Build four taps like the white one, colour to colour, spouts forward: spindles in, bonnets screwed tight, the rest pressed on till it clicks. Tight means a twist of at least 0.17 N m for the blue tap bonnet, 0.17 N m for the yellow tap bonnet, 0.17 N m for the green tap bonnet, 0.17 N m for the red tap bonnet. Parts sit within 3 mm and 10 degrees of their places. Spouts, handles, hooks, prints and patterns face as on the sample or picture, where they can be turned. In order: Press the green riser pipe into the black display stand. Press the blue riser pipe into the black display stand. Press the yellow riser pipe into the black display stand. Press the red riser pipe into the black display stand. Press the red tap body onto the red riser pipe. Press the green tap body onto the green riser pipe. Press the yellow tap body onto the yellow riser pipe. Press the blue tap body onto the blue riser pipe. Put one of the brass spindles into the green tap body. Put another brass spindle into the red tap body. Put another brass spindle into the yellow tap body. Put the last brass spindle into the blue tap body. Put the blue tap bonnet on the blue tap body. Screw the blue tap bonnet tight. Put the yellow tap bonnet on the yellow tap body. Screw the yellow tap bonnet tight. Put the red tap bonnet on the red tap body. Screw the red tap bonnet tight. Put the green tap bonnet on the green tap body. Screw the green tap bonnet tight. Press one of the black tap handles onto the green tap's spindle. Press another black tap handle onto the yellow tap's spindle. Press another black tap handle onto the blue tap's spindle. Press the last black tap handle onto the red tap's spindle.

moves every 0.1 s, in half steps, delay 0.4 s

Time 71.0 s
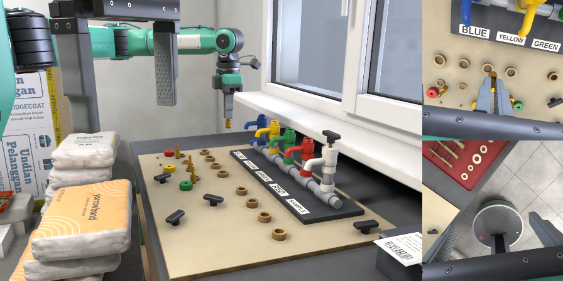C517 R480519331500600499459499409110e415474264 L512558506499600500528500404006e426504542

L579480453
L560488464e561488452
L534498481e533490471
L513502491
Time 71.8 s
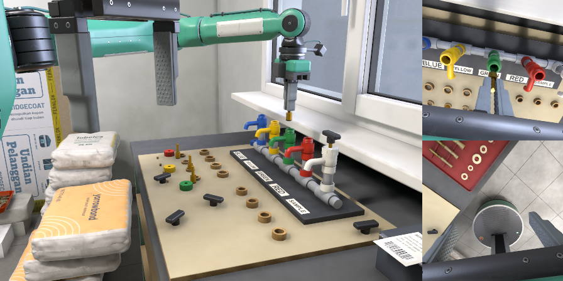C517 R480519331500600499459499409110e415474264 L549549484499600500527500404006e464498522

L496508498
L496520500
L496524502
L496524500500500498500
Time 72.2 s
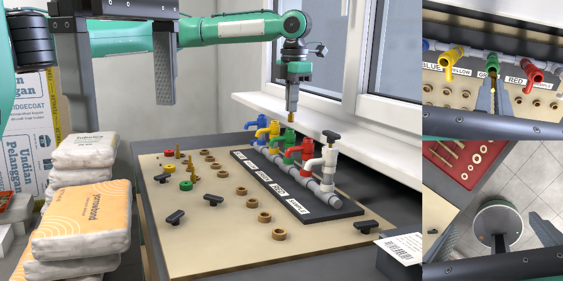C517 R480519331500600499459499409110e415474264 L550550484500600500527500404006e464499521

L496528498
L498530500
L498538500
L498540500
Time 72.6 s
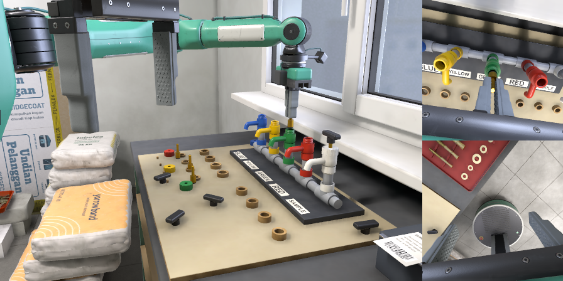C517 R480519331500600499459499409110e415474264 L550554484500600500527500404006e464499522

L498530500
hold
hold
hold
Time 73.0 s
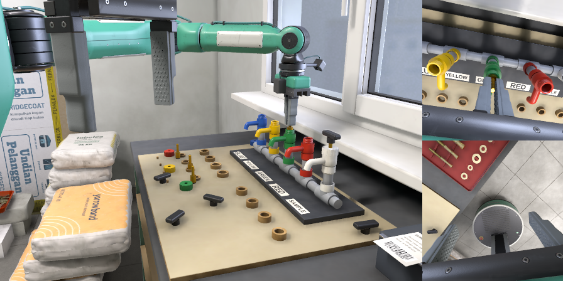C517 R480518331500600499459499409110e415474264 L550560484501600500527500404006e464501522

L498508500500500500500
L498500498500500500512
L498498498
hold
hold
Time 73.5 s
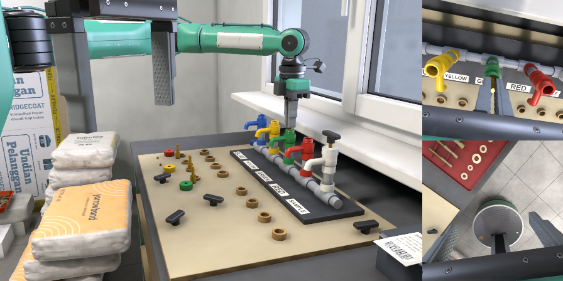C517 R480519331500600499459499409110e415474264 L550560484501600500528500404006e464501522

L494488499
L496470500
L490452497500500500504
L462460494
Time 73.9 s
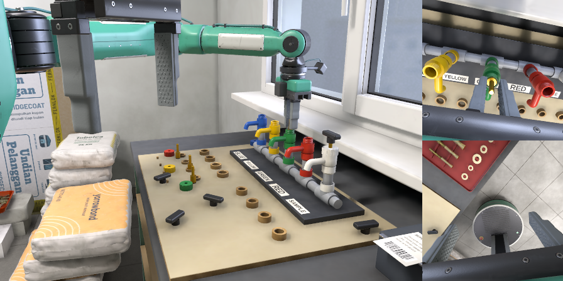C517 R480519331500600499459499409110e415474264 L550561484500600500527500404018e464501522

L428484493
L400512490
L385532487
L381544487
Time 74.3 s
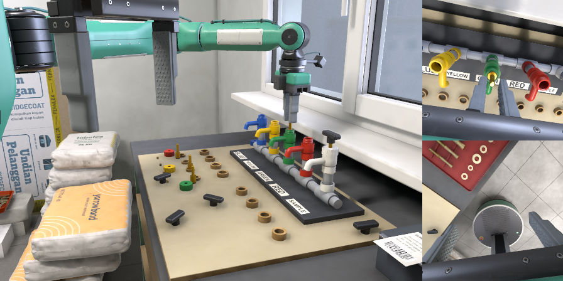C517 R480518331500600499459499409110e415474264 L549555484501600500527500404018e463500522

L383550487
L383552487
Re504502502 L381552487e431508530
L387552489
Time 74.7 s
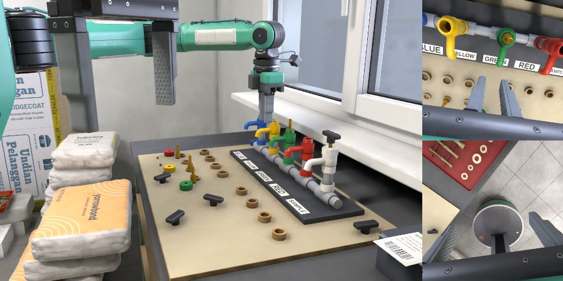C517 R480518331500600499459499409110e415474264 L530557482501600501528500404022e450502532

L394550490498500502500
L412548492
L436538492
L462526494
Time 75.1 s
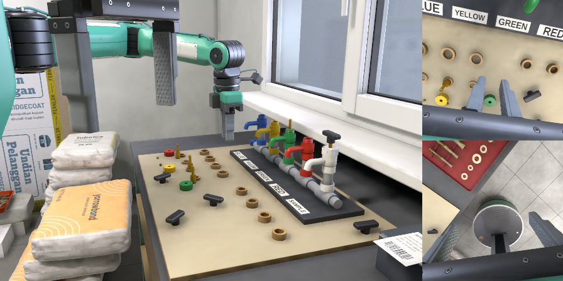C517 R480519331500600499459499409110e415474264 L504568480501600501528500404022e433503540

L482516498
L494508499
hold
hold
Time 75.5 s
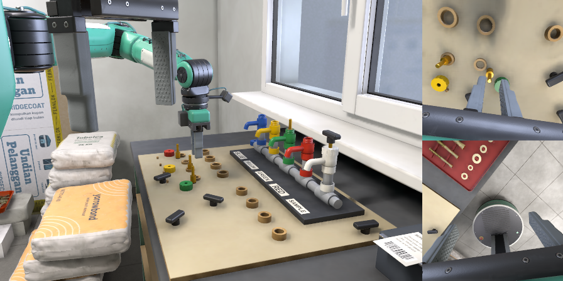C517 R480518331500600499459499409110e415474264 L486579478501600500528500404022e422503543

hold
L496520502502498500500
L496542504
L498540504
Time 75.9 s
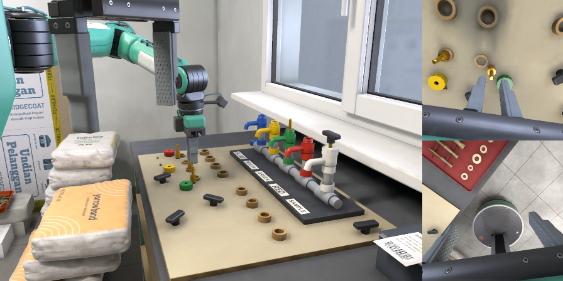C517 R480519331500600499459499409110e415474264 L484581478500600500527500404022e421502544

L498524500
L496512500
L496504500500500500478
hold
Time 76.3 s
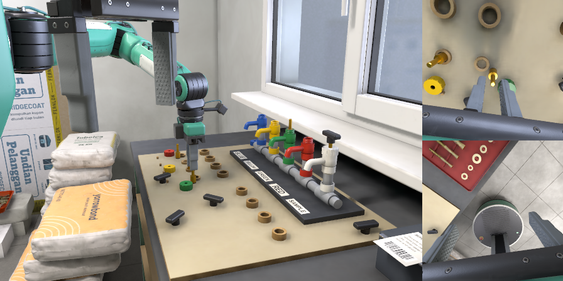C517 R480519331500600499459499409110e415474264 L484587478500600501528501404022e423502543

hold
hold
hold
L498496500
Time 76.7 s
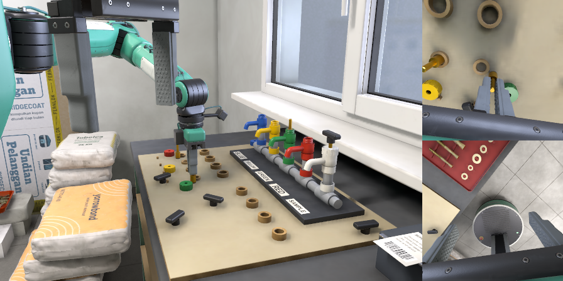C517 R480519331500600499459499409110e415474264 L483590478500600500528500404007e425502543

L498490500
L500470498
L504444496e488506501
L519418494e498512500
L539402488
L566408482
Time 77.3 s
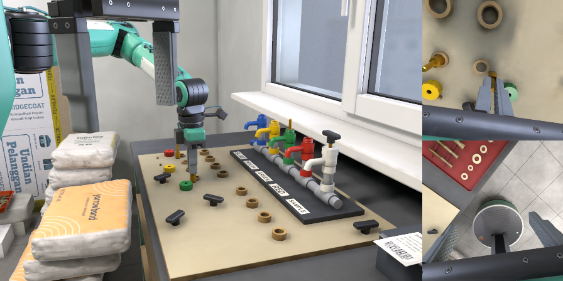C517 R480519331500600499459499409110e415474264 L484589478500600500528500404006e424502543

L588426478
L601442476
L607452474
L609460474
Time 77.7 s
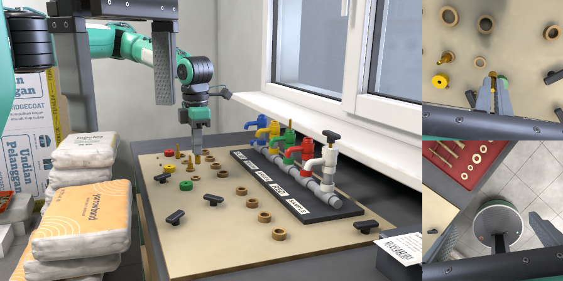C517 R480518331500600499459499409110e415474264 L488573477500600500528500404006e424503543

L609464474
L609464474e586486442
L611464475500500498500e582484438
L607468476e579482433
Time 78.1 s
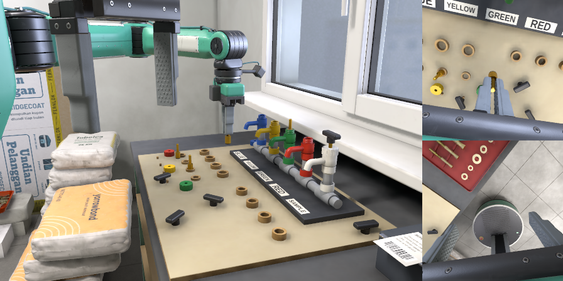C517 R480519331500600499459499409110e415474264 L510560472499600500528501404006e442502536

L599474477
L582480482
L559490488
L535500493
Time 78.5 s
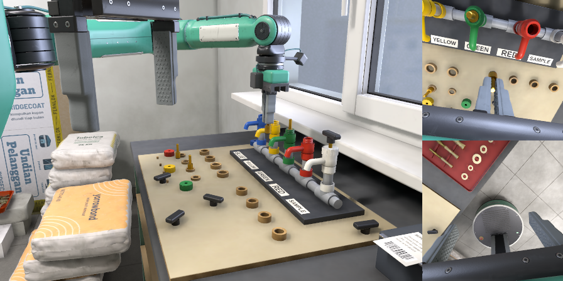C517 R480519331500600499459499409110e415474264 L535552466499600500528500404006e461499524

L514506497
L504504500
hold
hold
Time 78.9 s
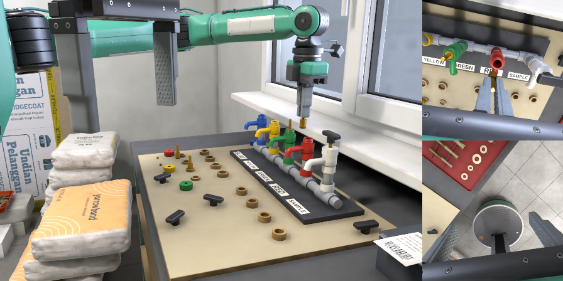C517 R480519331500600499459499409110e415474264 L554548462499600500528500404006e474497511

hold
L494508497
L494518495
L496524498
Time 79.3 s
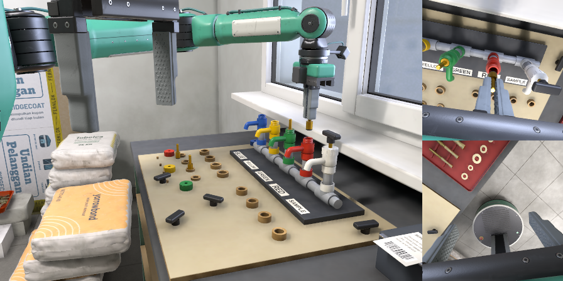C517 R480518331500600499459499409110e415474264 L556550462500600500528500404006e476497509

L496526500
L496528500
L498530498
L498540500500500500500
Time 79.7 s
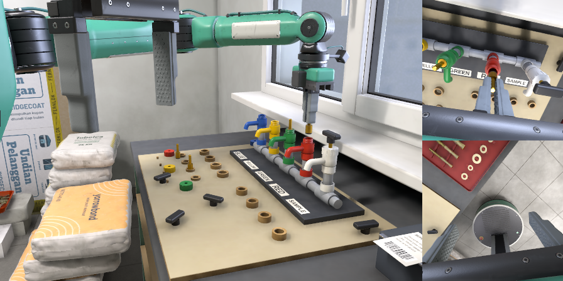C517 R480519331500600499459499409110e415474264 L556553461500600500528500404006e476498510

L498544500
L498534500
hold
hold
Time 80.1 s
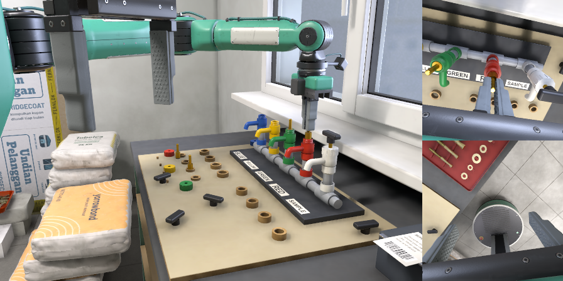C517 R479518331500600499459500409110e415474264 L556557461500600500528500404006e476500510

hold
L498506500500500500500
L496498500500500500512
L496496500
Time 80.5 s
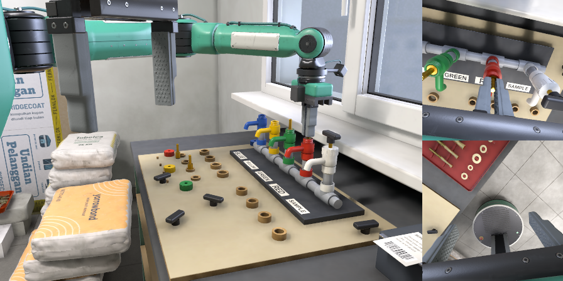C517 R480519331500600499459499409110e415474264 L556560461500600500528500404006e476501510

L496494498500500498500
hold
L496490500
L496470500e505488494
L492452503500500500504e502480498
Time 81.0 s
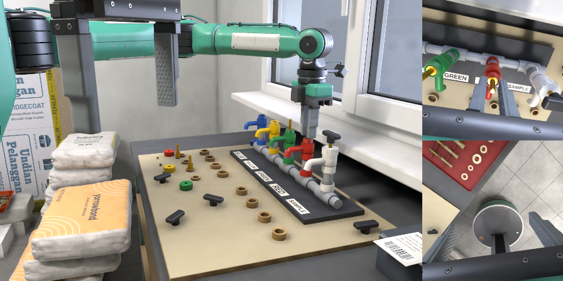C517 R480519331500600499459499409110e415474264 L556561461500600500528500404018e475501510

L462458516
L428480535
L405504551
L392524556
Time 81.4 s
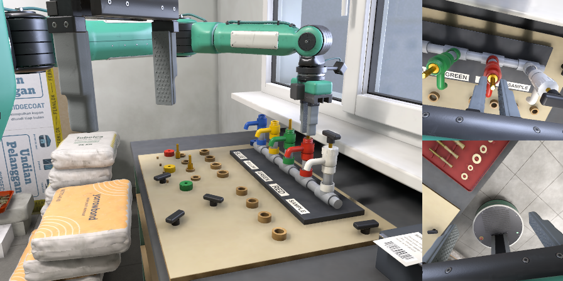C517 R480518331500600499459499409110e415474264 L556558461501600500528500404018e475500510

L388538556
L388542556
L388542556500500502500
L388542558
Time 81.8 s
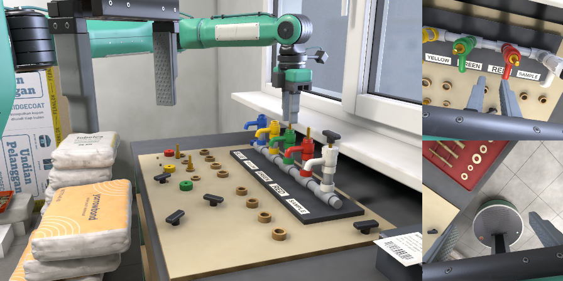C517 R480519331500600499459499409110e415474264 L543553468501600500528500404022e464500521

Re502502502 L388542558e393510542
L388542556e390510536
L392542554e393506526
L399542551500502502500
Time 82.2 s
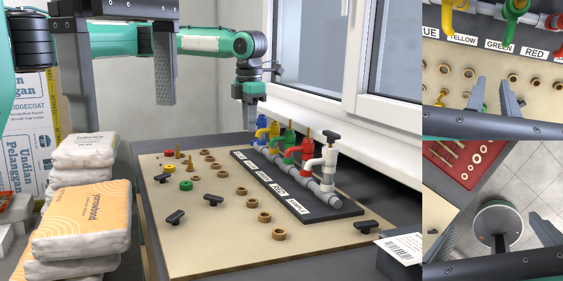C517 R480519331500600499459499409110e415474264 L519562481501600500528500404022e442502536

L418538540
L439534530
L464526519
L483516508
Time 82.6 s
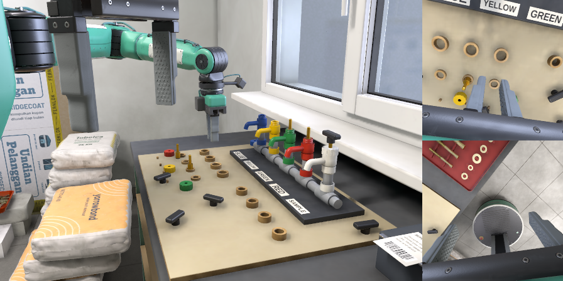C517 R480518331500600499459499409110e415474264 L495572494501600500528500404022e417503545

L494506501
L496500500
hold
hold
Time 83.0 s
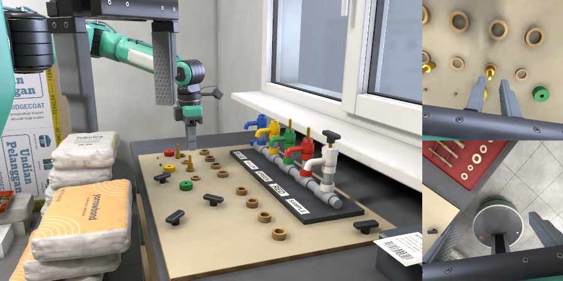C517 R480518331500600499459499409110e415474264 L481580501501600500527500404022e403502546

L496522500e510506501
L494544501500498500500e518504500
L496538500e518502500
L498524500500500500500e516500500
Le510502499
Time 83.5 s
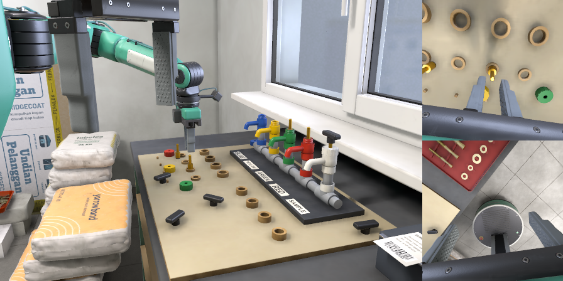C517 R480519331500600499459499409110e415474264 L481581501500600500527500404022e402501546

L496502498500500500478
hold
L498498500
hold
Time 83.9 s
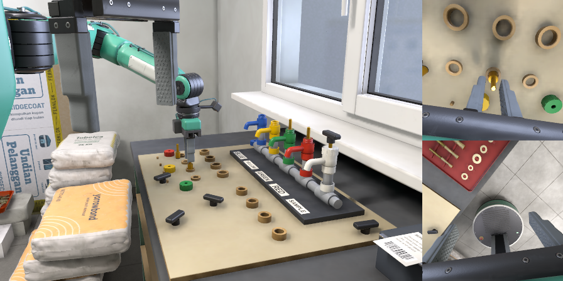C517 R480519331500600499459499409110e415474264 L480589502500600500528500404022e405502546

hold
hold
L498490500
L498468500
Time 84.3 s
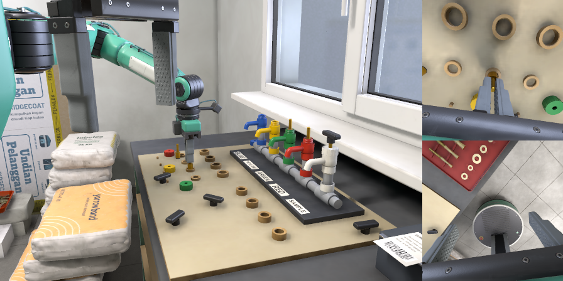C517 R480519331500600499459499409110e415474264 L480590501500600500528500404006e405502546

L504442498
L522416500e502506500
L544398502e520510500
L570404507e551506497
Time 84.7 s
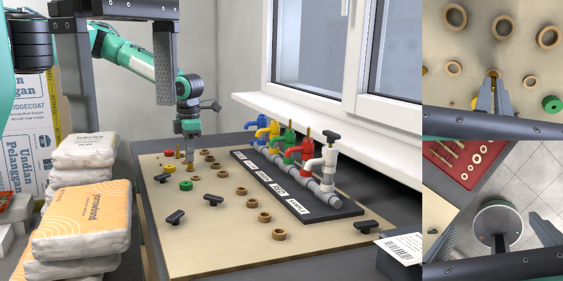C517 R480519331500600499459499409110e415474264 L480589502500600500528500404006e405502546

L592420509e579502492
L606436508e596502485
L612448509
L613454511
